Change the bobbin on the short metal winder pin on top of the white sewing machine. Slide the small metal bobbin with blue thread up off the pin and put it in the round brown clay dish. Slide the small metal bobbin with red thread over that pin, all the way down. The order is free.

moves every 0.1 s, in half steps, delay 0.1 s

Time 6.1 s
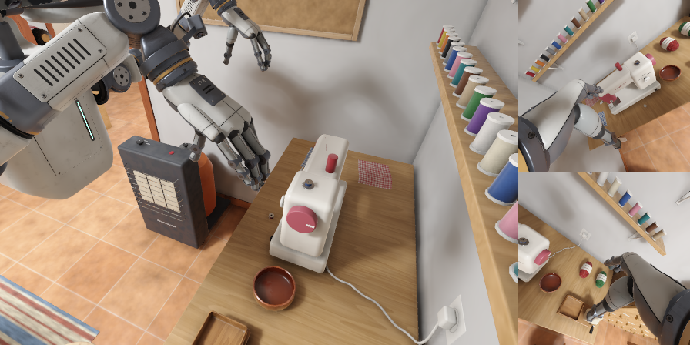C539 R489564336500600500592499462096t515488623i521606624m504606625r487607622l472604602e417545307 L491561451501600500408501539096t515512623i521394624m504394625r487393622l472396602e431559493

hold
R500506500 L500504500
R500518500e500518500 L500518500e500518500
R500534500e500534500 L500534500e500534500
R500546500e500544500 L500548500e500548500
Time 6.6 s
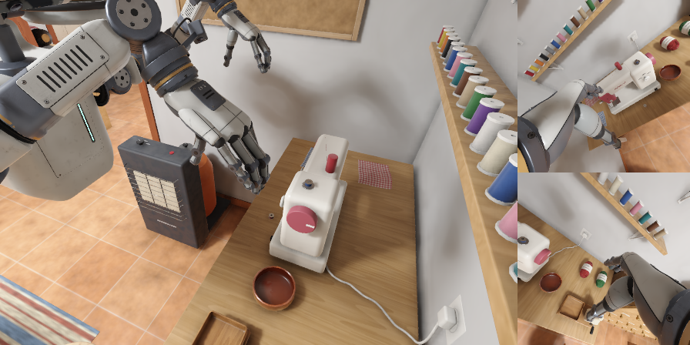C539 R489567336500600500592499462096t515488623i521606624m504606625r487607622l472604602e417547307 L491564451501600500408501539096t515512623i521394624m504394625r487393622l472396602e431560493

R500554500e499548496 L500554500e502556500
R500548500e500546498 L500548500e502548500
R500542500e500542500 L500542500e500542500
R500540500e500542500 L500540500e500540500
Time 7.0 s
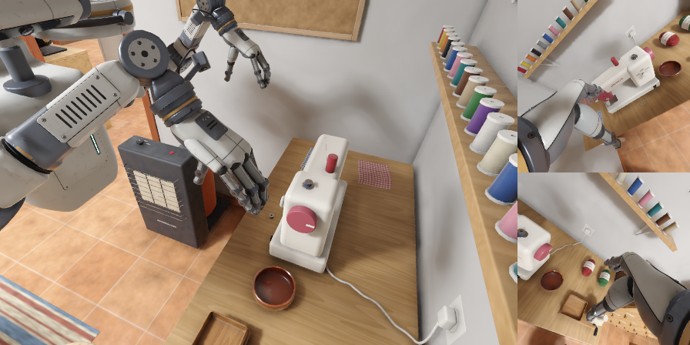C539 R489577336500600500592500462096t515488623i521606624m504606625r487607622l472604602e417557306 L491575451501600500408501539096t515512623i521394624m504394625r487393622l472396602e431571493

R500540500e500540500 L500540500e500540500
R500536500e500538502 L500536500e500536500
R500526500e501534504 L500526500e498524500
R500512500e501518504 L500512500
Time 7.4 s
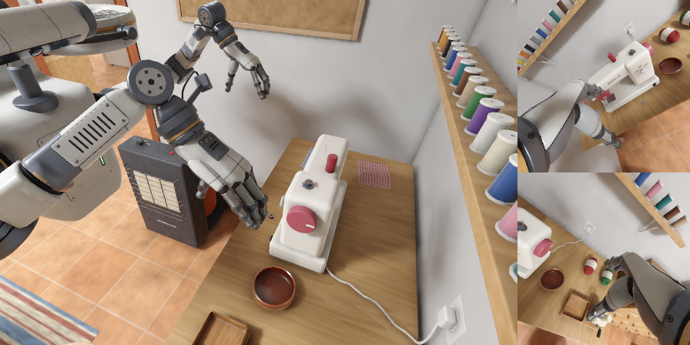C539 R489586336500600500592500462096t515488623i521606624m504606625r487607622l472604602e417565307 L491583451501600500408501539096t515512623i521394624m504394625r487393622l472396602e431580493

hold
hold
hold
hold
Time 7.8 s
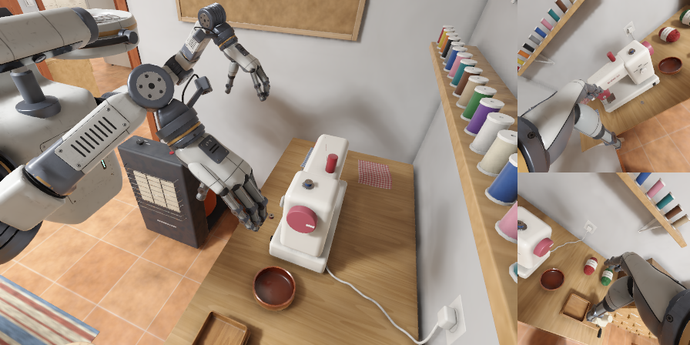C539 R489586336500600500592499462096t515488623i521606624m504606625r487607622l472604602e417568307 L491583451501600500408501539096t515512623i521394624m504394625r487393622l472396602e431581493

hold
Lr500502500
Li501500500m501500500r500520501l501508504
Li502500500r501551487l503537506
Li502500500m502500500r502561457l507561486
Lr502540448l506551460
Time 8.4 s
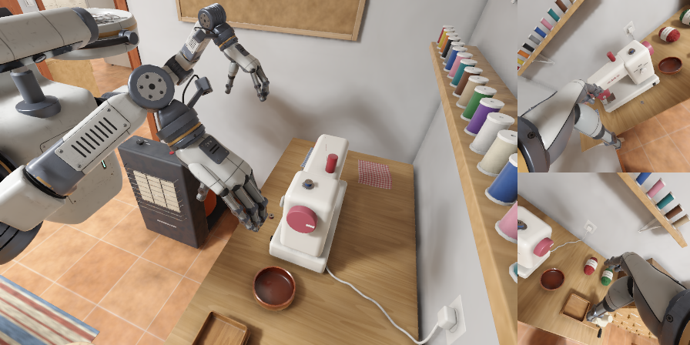C539 R489586336500600500592500462096t515488623i521606624m504606625r487607622l472604602e417568307 L491584451501600500408501539096t515512623i522395624m505394625r488420621l473411608e431581493

Lr502513465l504524457
Lr501501488l501504475
hold
R500500498 L500504500t500495501i500507501m500506500r500499496l500499495
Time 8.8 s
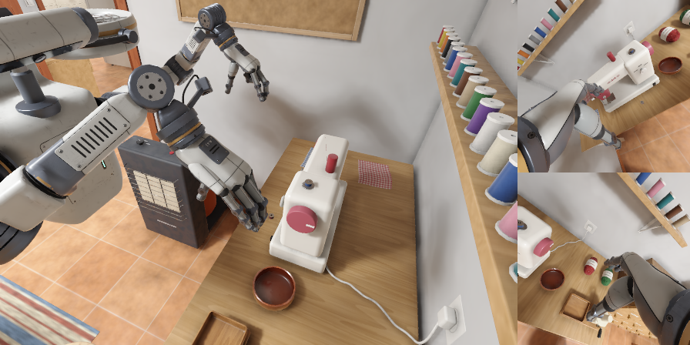C539 R489586336500600500592500462096t515488623i521606624m504606625r487607622l472604602e417568307 L491584451501600500408501539096t515512623i523394624m506394625r490460570l479462565e431581493

R496494491 L500518500t500488501i500515501m500512500
R491486480 L500536500t500486501i501514501m500512500
R486480468 L503560495t500487500i501511500m500512500
R483476463 L509574487t500488500i500511500m500512500
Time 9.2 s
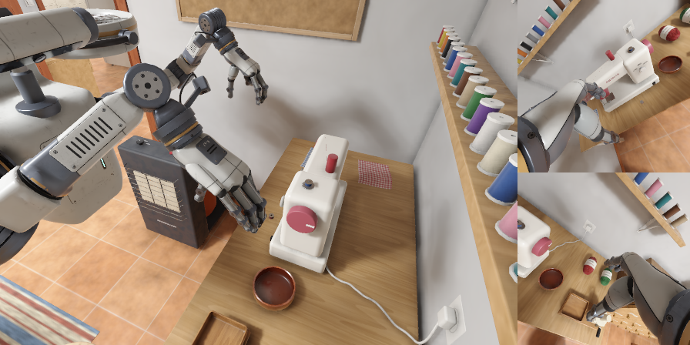C539 R488585334500600500592499462096t515488623i521606624m504606625r487607622l472604602e416567306 L491588451501600500408501539080t515501624i523408626m506405625r490460566l479461560e432586493

R485478464 L523568466t500487500i500510500m500512500
R490482474 L538546442500500498500t500488500i500511500m500512500
R492492485 L548524427t500489500i500512500m500512500
R497498495 L555510421t500491500i500506500m500510500e502354483
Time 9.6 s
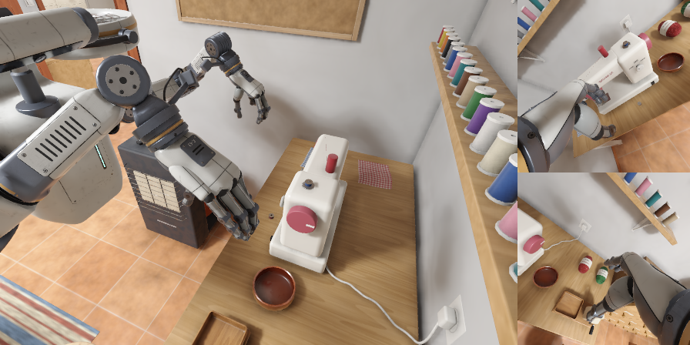C539 R485580327500600500592499462096t515488623i521606624m504606625r487607622l472604602e413566303 L496601444501600500408501539050t515485624i524422626m506420625r490460566l479461560e433591492

L559504420497498497500t500498500i500505500m500505500
L560504416t500497500i500502500m500503500
L560502416i500503499
L560504414497500497500t500493499i499504499m500504499r500500498l500500498
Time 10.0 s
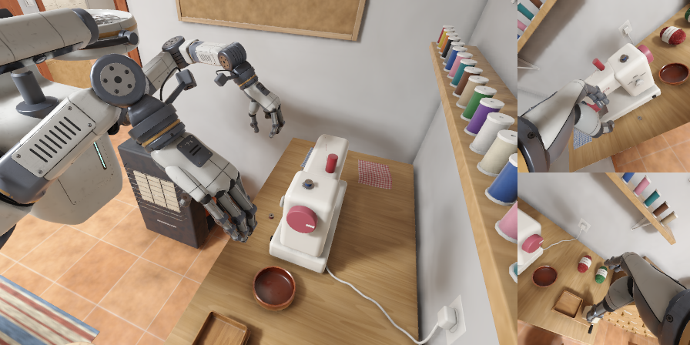C539 R485580327500600500592500462096t515488623i521606624m504606625r487607622l472604602e412566302 L508603427502600500408502539034t515479624i524430626m506429625r490460566l479461560e436563484

L559504412t500499500i500499500m501500500r499500500l500501500
L560502414497500497500m500499500
L560504414r500500501l500500501
L558508414497500497500
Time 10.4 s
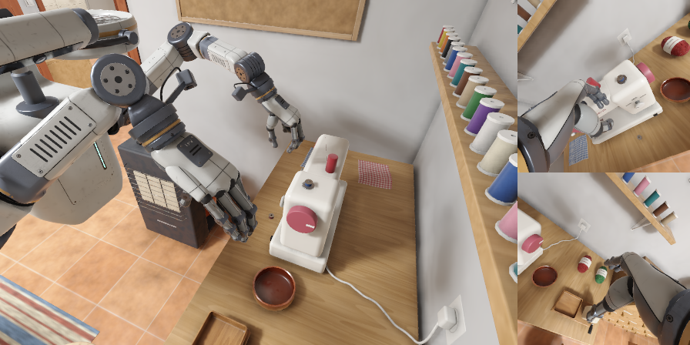C539 R485580327500600499592499462096t515488623i521606624m504606625r487607622l472604602e413566303 L521604409503600499408503539030t515475624i524431625m507431625r490460566l478461560e448552466

L553516422
L545522432499500496500e542524436
L532522451e531526458
L520518471
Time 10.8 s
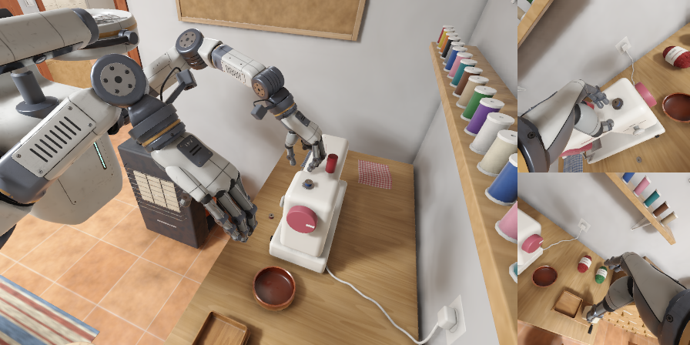C539 R485580327500600499592499462096t515488623i521606624m504606625r487607622l472604602e413566302 L532608393504600499408504539031t515476624i524430625m506430625r490460566l478461560e458554450

L511508485
hold
hold
hold
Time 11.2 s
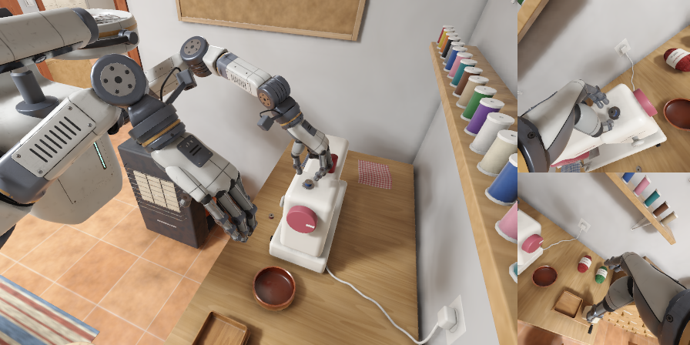C539 R485580327500600500592500462096t515488623i521606624m504606625r487607622l472604602e412566302 L535610389505600498408505539031t515476624i524430625m506430625r490460566l478461560e460556446

L500500500
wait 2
L501514496
L502528491
L502530491
L501522498
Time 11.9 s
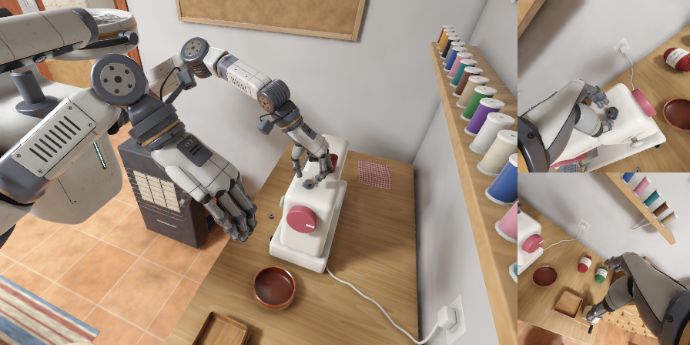C539 R485580327500600500592499462096t515488623i521606624m504606625r487607622l472604602e412566302 L535613388505600498408505539031t515476624i524430625m506430625r490460566l478461560e461557445

L500512500
hold
hold
Lt500494500i500505500m500505500
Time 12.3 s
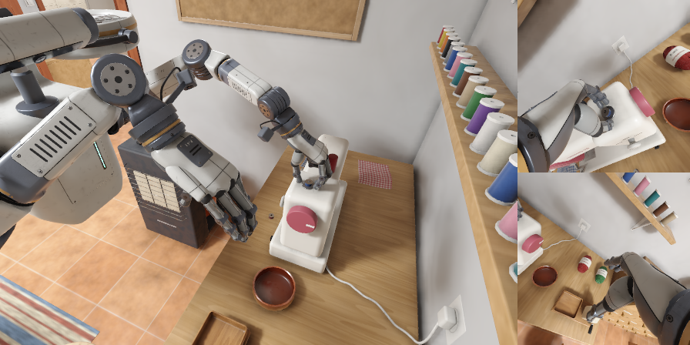C539 R485580327500600500592499462096t515488623i521606624m504606625r487607622l472604602e412566302 L535616387505600498408505539031t515476624i524430625m506430625r490460566l478461560e462558445

hold
Lt500495500i500505500m500505500
Lt500495500i500505500m500505500
Lt500500499i500501500m501500500
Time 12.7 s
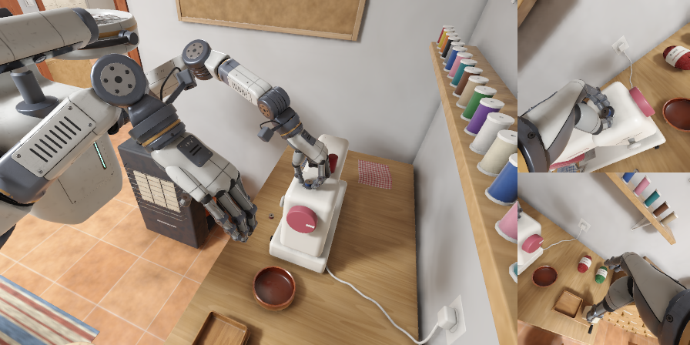C539 R485580327500600500592500462096t515488623i521606624m504606625r487607622l472604602e412566302 L535616387505600498408505539020t515470624i524435625m506436625r490460566l478461560e462558445

Lt500495499i500503499m500502499r500500499l501500499
Lt501490497i499505498m500505498r500500497l501500497
Lt501486496i499507498m499507497
L500498500r500500497l501500497
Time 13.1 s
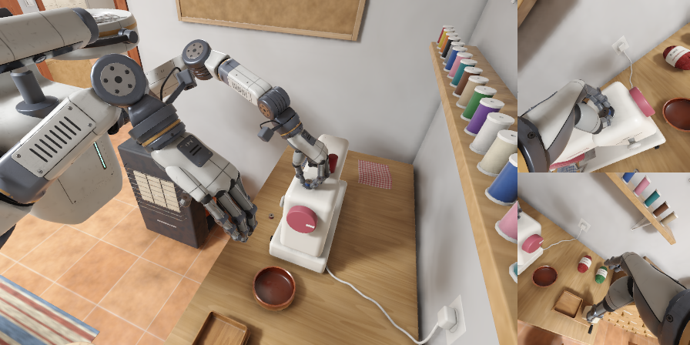C539 R485580327500600500592500462096t515488623i521606624m504606625r487607622l472604602e412566302 L535616387505600498408505539014t515467624i524438625m506437625r490460564l479461558e462558445

L500486500m500507498r500500497l501500497
L498472500r500500497
L492466510r500500497l500500498
L483466525r500499497l500500498
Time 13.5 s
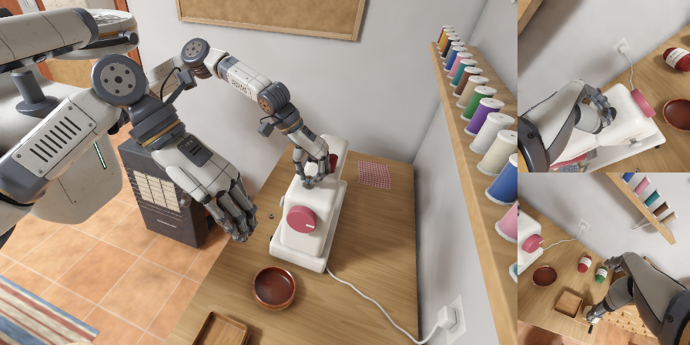C539 R485580327500600500592500462096t515488623i521606624m504606625r487607622l472604602e412566302 L535612388505600498408505539013t515466624i524439625m506438625r490460560l479461555e461557445

L466476549
L449488570r500499498l500499498
L439502580
L435512581
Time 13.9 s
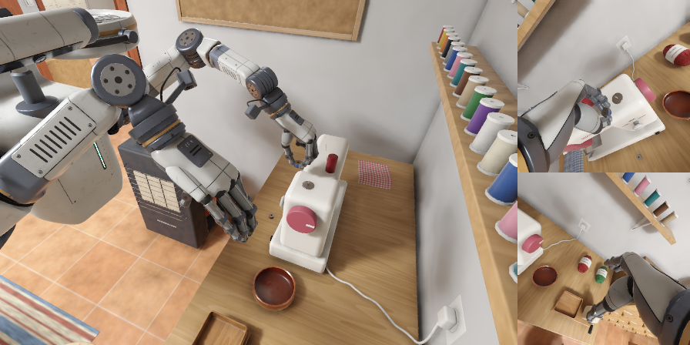C539 R485580327500600500592500462096t515488623i521606624m504606625r487607622l472604602e412566302 L526608399506600498408506539013t515466624i524440625m507438625r490459558l479460552e455554456

L435524579r499499499l500499499
L432532576
L431544572
L435550565i499504499r500499499l500499500
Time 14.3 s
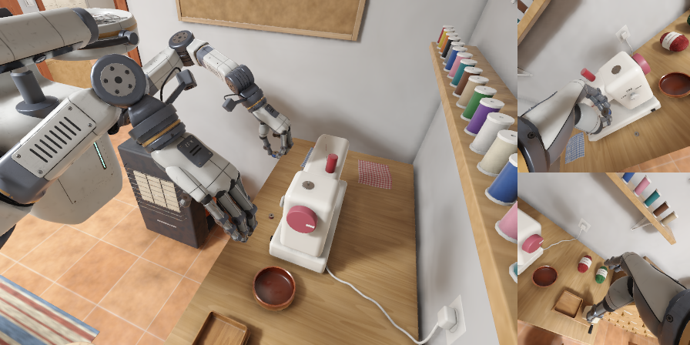C539 R485580327500600500592500462096t515488623i521606624m504606625r487607622l472604602e412566302 L512613416506600498408506539013t515466624i524440625m507438625r490458557l478459551e444559477

L445552554
L455548544
L457548537
L457552535500500500500e461658516
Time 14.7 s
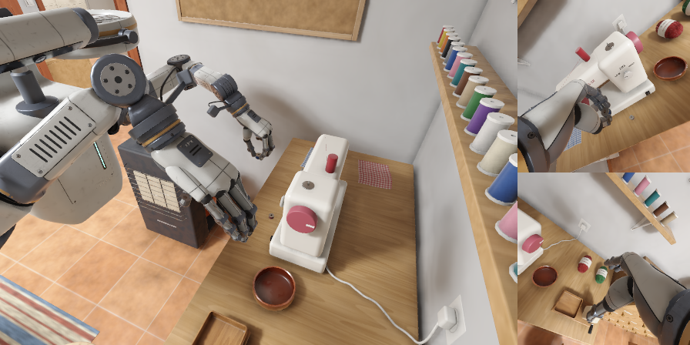C539 R485580327500600500592500462096t515488623i521606624m504606625r487607622l472604602e412566302 L501624428505600498408506539013t515466624i523439625m507438625r490457556l478458551e434580491

L454556540e447648500
L449566543e432630490
L444574534502502501500e420610482
L450576508
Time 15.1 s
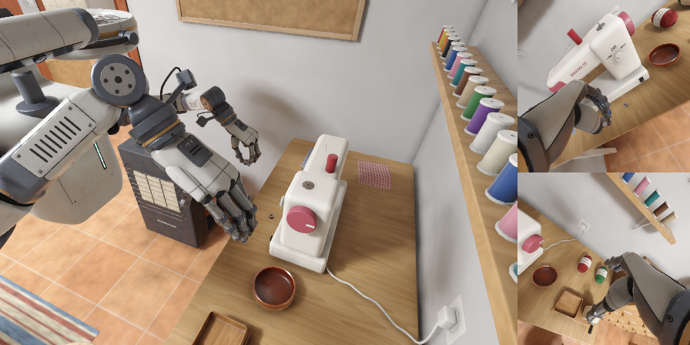C539 R485580327500600500592500462096t515488623i521606624m504606625r487607622l472604602e412566302 L490637435506600497408506539013t515466624i523439625m507438625r490457556l478458551e423612492

L464570470502504501500
L482556434500506502500
L500536414500508500500
L511524407500508500500e578500475
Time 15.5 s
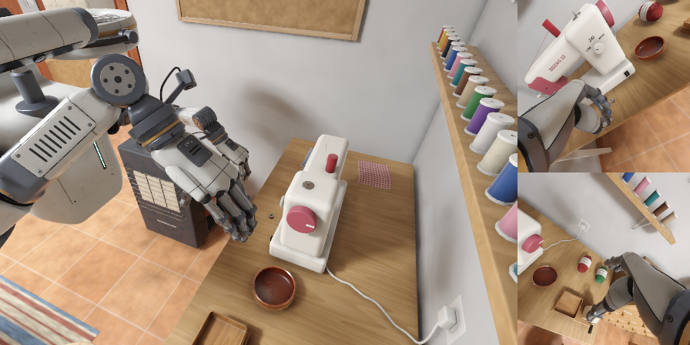C539 R485580327500600500592499462096t515488623i521606624m504606625r487607622l472604602e412566302 L484650427505600498410505542013t515466624i523439625m507438625r490457556l478458551e416622489

L514518410498506500500t500489497m499507497e577514461
L514514412498504500500e565534444
L515516406498506499500
L517516397500508498500
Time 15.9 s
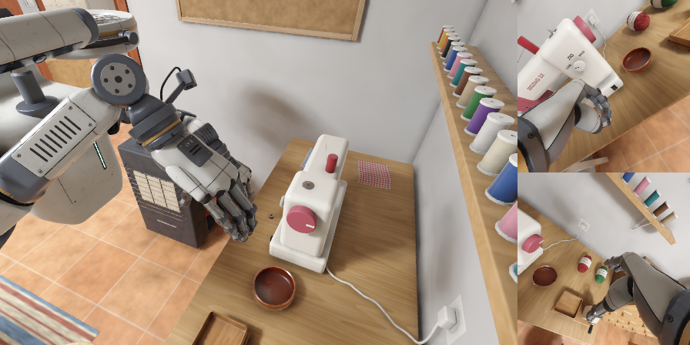C539 R485580327500600499592499462096t515488623i521606624m504606625r487607622l472604602e412566302 L487654407504600498412505546013t515466624i523439625m506438625r490457556l478458551e431625481

L518518395500508500500
L521516396500506500500
L525520397498506499500
L532520400498506499500t499490497i500504499m500506497
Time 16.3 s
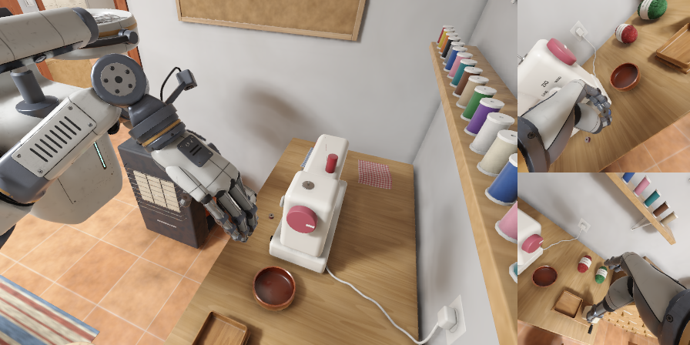C539 R485580327500600499592499462096t515488623i521606624m504606625r487607622l472604602e412566302 L491659385504600498414505551013t515466624i523439625m506438625r490457556l478458551e442635460

L541522406
L551524410500504500500
L563526419
L573528427498502499500
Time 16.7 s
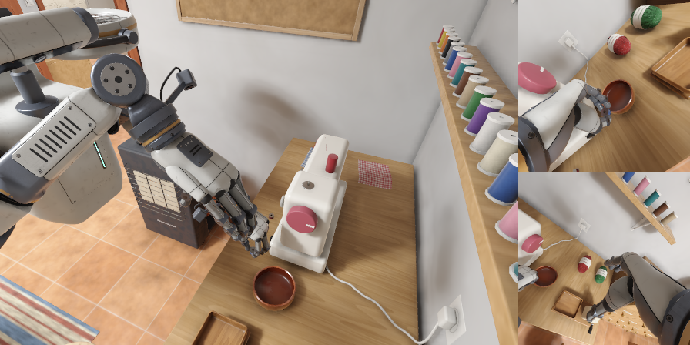C539 R485580327500600499592499462096t515488623i521606624m504606625r487607622l472604602e412566302 L500664365504600498416504554013t514466624i524440625m506438625r490457556l478458551e448637440

L569536443
L558546457
L536546477
L515538492
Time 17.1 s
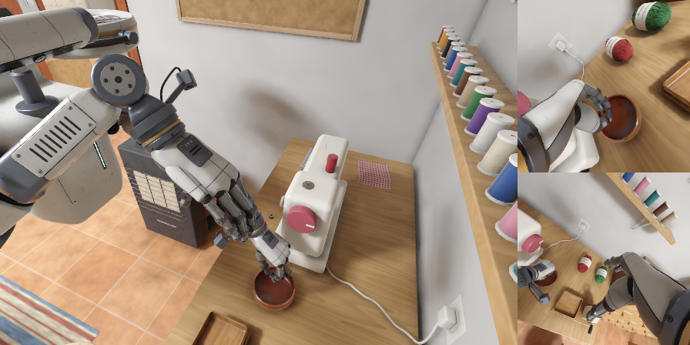C539 R485580327500600499592499462096t515488623i521606624m504606625r487607622l472604602e412566302 L513672353504600498417505555013t514466624i524440625m506438625r490457556l478458551e452632424

L504524501
hold
Lt501490497i499503499
hold
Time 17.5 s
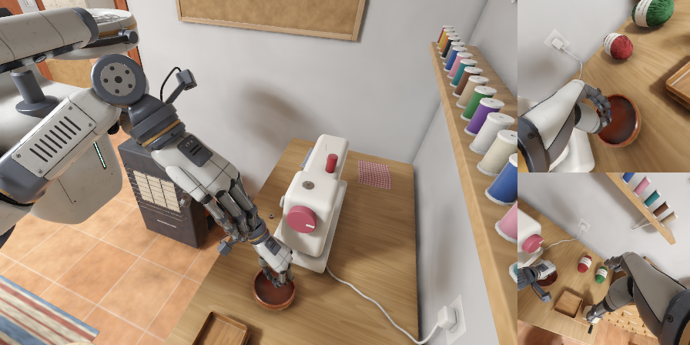C539 R485580327500600500592499462096t515488623i521606624m504606625r487607622l472604602e412566302 L514676353505600497416506555013t514466624i524440625m506438625r490457556l478458551e452633422

hold
hold
L499516502
L497534503
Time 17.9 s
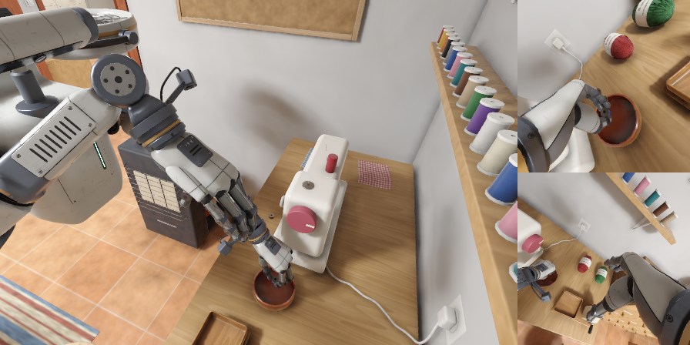C539 R485580327500600500592500462096t515488623i521606624m504606625r487607622l472604602e412566302 L514676353505600497416506554013t514466624i524440625m506438625r490457556l478458551e452633422

L495546503
L496550501
L498540500
L498526500
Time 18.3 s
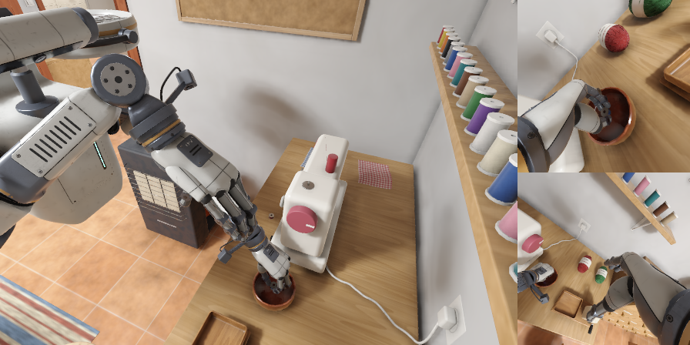C539 R485580327500600500592500462096t515488623i521606624m504606625r487607622l472604602e412566302 L514686353504600497416505554013t514466624i524440625m506438625r490457556l478458551e450635422

L498512500
L500504500
Lt502489497
hold
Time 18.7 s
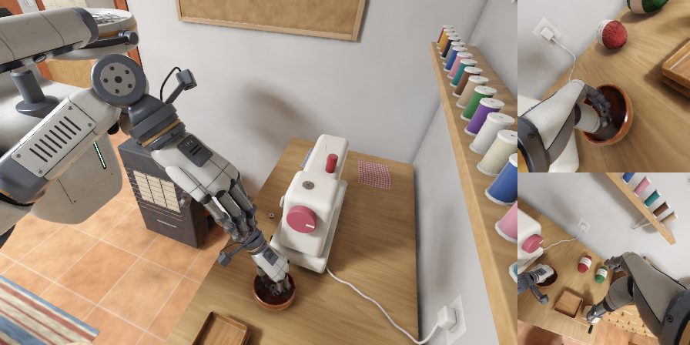C539 R485580327500600500592499462096t515488623i521606624m504606625r487607622l472604602e412566302 L513688353505600497416506554013t514466624i524440625m506438625r490457556l478458551e449636421

Lt501492497i499503499m500505498
Lt500497499i500501499m500502499
Lt499501500i500499500m500499500
Lt499503500i500497500m500497500
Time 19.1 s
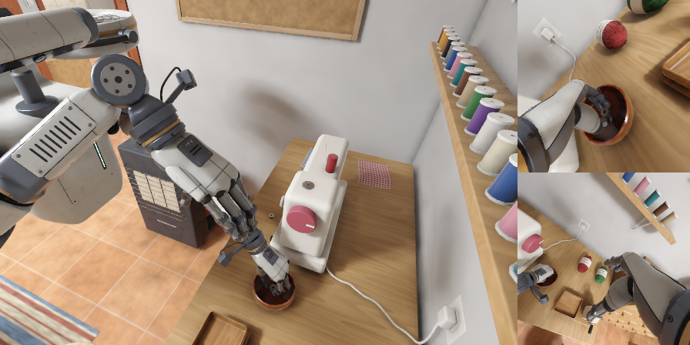C539 R485580327500600500592500462096t515488623i521606624m504606625r487607622l472604602e412566302 L513688353505600497416506554014t515467624i524439625m506437625r490457556l478458551e449636421

Lt499505500i500495500m500495500
Lt500508500i500493500m500493500r500500503l501502502
Lm500496500r500501504l500501503
Lr500502507l501502506
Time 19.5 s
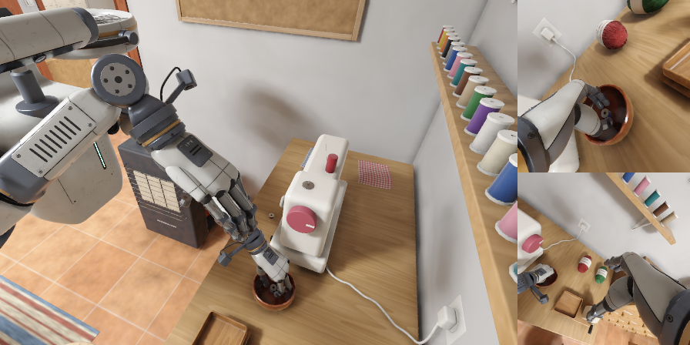C539 R485580327500600500592500462096t515488623i521606624m504606625r487607622l472604602e412566302 L513688353505600497416506554027t514474624i524433625m506431625r490458558l478459552e449636421

L500498500r500501504
L500480500i500499501r500499503l500500503
L499458502500498500500r500500502l500500502
L486438511500492500500r500500502
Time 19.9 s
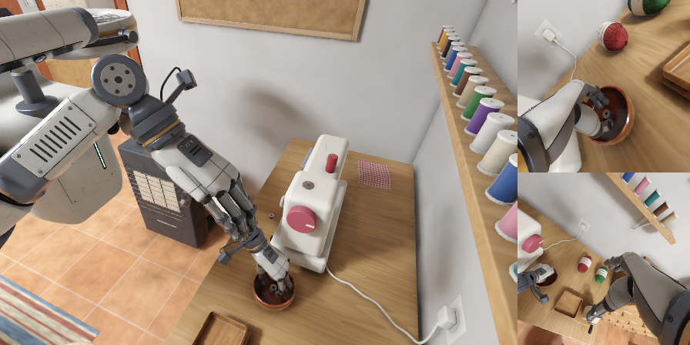C539 R485580327500600500592500462096t515488623i521606624m504606625r487607622l472604602e412566302 L513685353505600497416506554031t514476624i524430625m506430625r490458563l478460558e449635421

L471428523500484500500
L457434537500474502500r500501501l501500501e492514537
L450450549500466502500r500501501e486516538
L458468565500464502500l500500501e481518540
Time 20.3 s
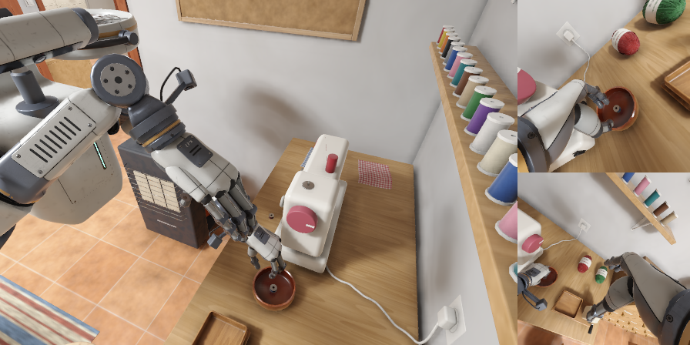C539 R485580327500600500592500462096t515488623i521606624m504606625r487607622l472604602e412566302 L507671359505600497409506542031t514476624i524430626m506430625r490459565l479461559e449637428

L471478579500464502500e479516542
L482486589502464501500e482514545
L490488595502462501500e483510549
L495492602500462502500
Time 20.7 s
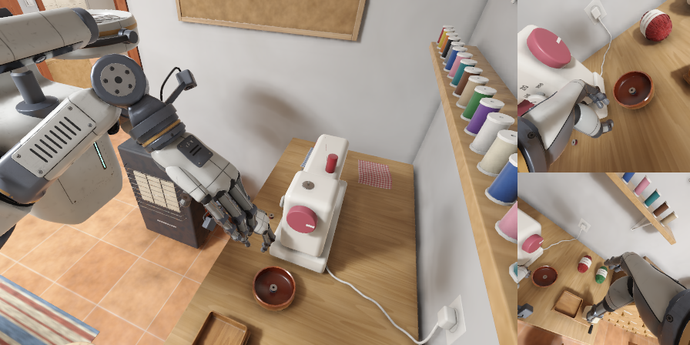C539 R485580327500600500592500462096t515488623i521606624m504606625r487607622l472604602e412566302 L501666376506600499401506516031t514476624i524430626m506430625r490460566l478461560e444641437

L502496604500464502500
L510504601502464501500
L514512595502464500500
L521520588500464500500
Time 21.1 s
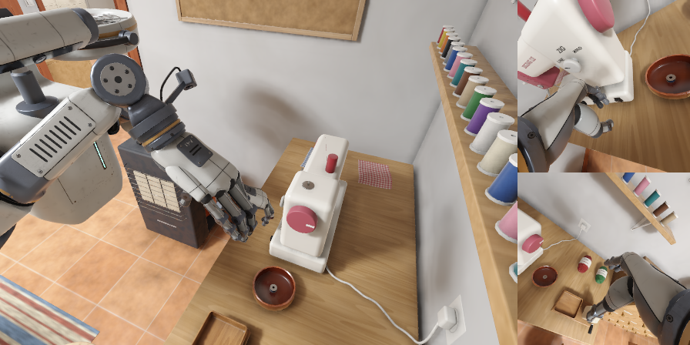C539 R485580327500600500592500462096t515488623i521606624m504606625r487607622l472604602e412566302 L502666398505600500401505489031t514476624i524430626m506430625r490460566l478461560e440642448

L529528579500464500500
L538538571502464501500
L542546564502464501500e503496503
L542550556500468500500
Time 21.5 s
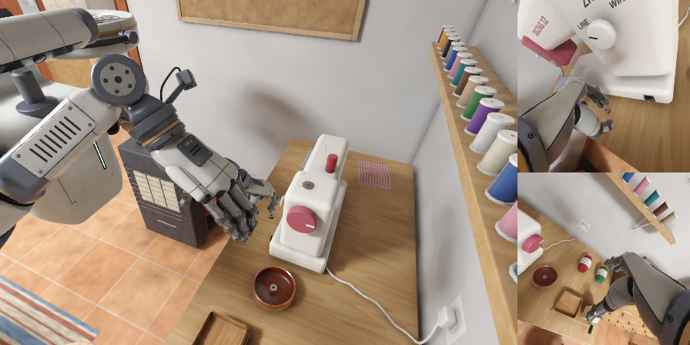C539 R485580327500600500592499462096t515488623i521606624m504606625r487607622l472604602e412566302 L508673415505600502407505463031t514476624i524430626m506430625r490460566l478461560e437642453

L538548548500472498500
L526540531500482500500
L511530514502490500500
L503518503
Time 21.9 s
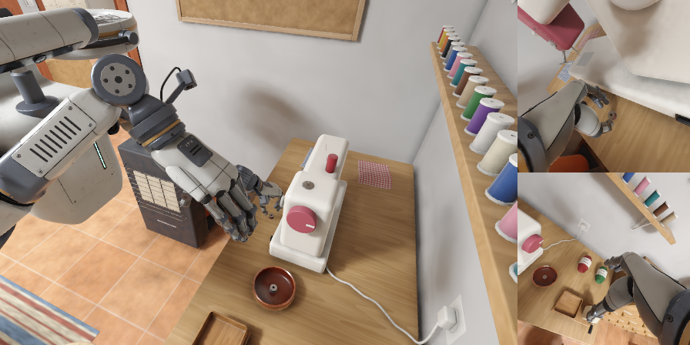C539 R485580327500600500592499462096t515488623i521606624m504606625r487607622l472604602e412566302 L515682424504600502415505447031t514476624i524430626m506430625r490460566l478461560e438642452

L500508500
hold
L500500500
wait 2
L499514502
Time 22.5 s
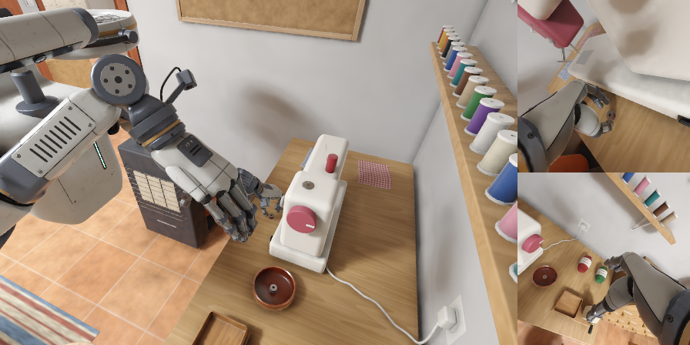C539 R485580327500600500592500462096t515488623i521606624m504606625r487607622l472604602e412566302 L515684424505600503416506447031t514476624i524430626m506430625r490460566l478461560e438642451

L497528505
L497530503
L498522500
L498512500
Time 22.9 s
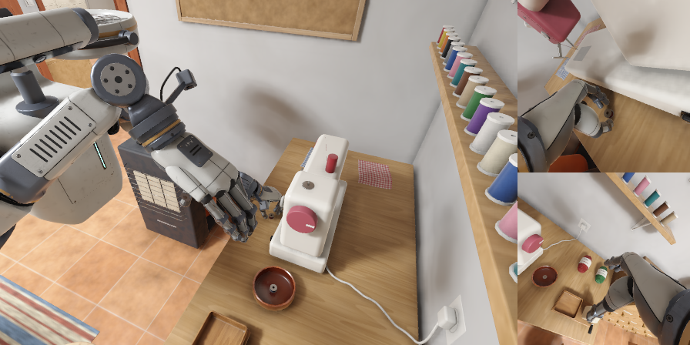C539 R485580327500600500592500462096t515488623i521606624m504606625r487607622l472604602e412566302 L515688425505600503416506447031t514476624i524430626m506430625r490460566l478461560e437643451

L500506500
hold
hold
Lt501495501i500506500m500505501
Lt501490501m500509501
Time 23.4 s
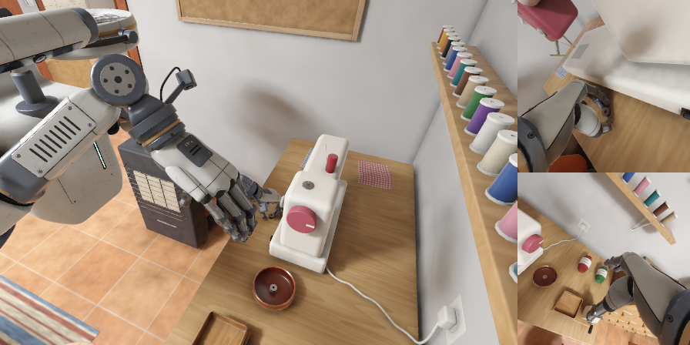C539 R485580327500600500592499462096t515488623i521606624m504606625r487607622l472604602e412566302 L515690425505600503416506447031t514476624i524430626m506430625r490460566l478461560e436643451

Lt501495500i500507499m500505500
Lt501494499i500505499m500505499
Lt500496499l500500499
Lt501491498i499504499m500504499r500500498l501500498
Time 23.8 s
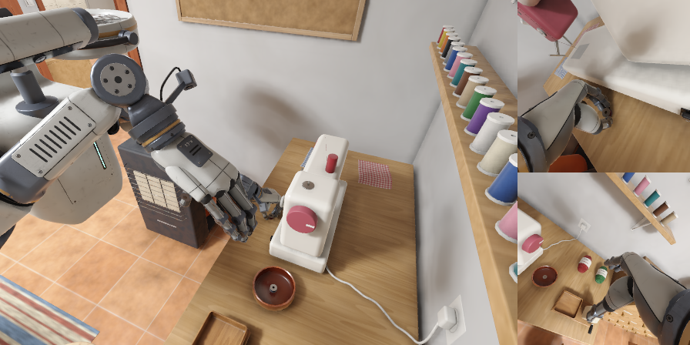C539 R485580327500600500592499462096t515488623i521606624m504606625r487607622l472604602e412566302 L515690425505600503416506447017t515470624i524438625m506438625r490460566l478461560e436643451

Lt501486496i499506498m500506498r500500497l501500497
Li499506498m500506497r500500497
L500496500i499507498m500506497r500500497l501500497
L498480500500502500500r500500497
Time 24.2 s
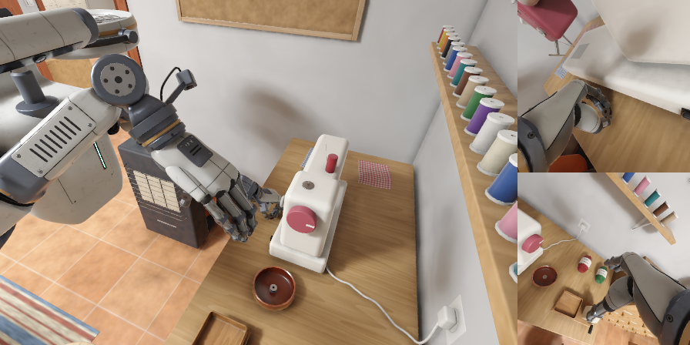C539 R485580327500600500592500462096t515488623i521606624m504606625r487607622l472604602e412566302 L515690425505600503416506447012t515466624i524439625m506439625r490460563l479461557e436643451

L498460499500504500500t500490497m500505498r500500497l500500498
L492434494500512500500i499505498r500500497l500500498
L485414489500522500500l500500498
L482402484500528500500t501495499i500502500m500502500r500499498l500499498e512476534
